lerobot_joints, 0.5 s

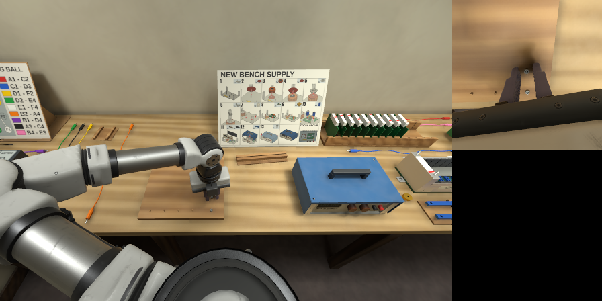R joints -73 102 105 135 92 71 -73, 572 46 27, 0 0 -100, 20 -98 0, 22. Torso joints 670. Base. Head 0 48. Camera 249 0 610, 67 0 -74, 0 -100 0
{"j1.pos": -72.6, "j2.pos": 102.1, "j3.pos": 104.6, "j4.pos": 135.4, "j5.pos": 91.7, "j6.pos": 71.2, "j7.pos": -72.8, "grip.pos": 20, "t1.pos": 670.1, "forward.pos": 0.0, "left.pos": 0.0, "turn_left.pos": 0.0, "pan.pos": -0.1, "tilt.pos": 48.1}

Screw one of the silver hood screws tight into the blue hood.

{"j1.pos": -72.6, "j2.pos": 102.1, "j3.pos": 104.6, "j4.pos": 135.4, "j5.pos": 91.7, "j6.pos": 71.2, "j7.pos": -72.8, "grip.pos": 0, "t1.pos": 670.0, "forward.pos": 0.0, "left.pos": 0.1, "turn_left.pos": 0.0, "pan.pos": -0.1, "tilt.pos": 48.1}
